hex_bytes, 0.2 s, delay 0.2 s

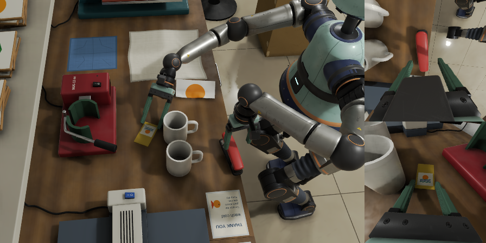R -79 1091 813, -31 57 -76, -93 0 38, 54. L 206 1010 679, 0 100 0, 95 1 32, 67. Camera 1105, 2 80 60, 100 -3 0

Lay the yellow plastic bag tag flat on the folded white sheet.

84A80175280080080071480080080080080080028A
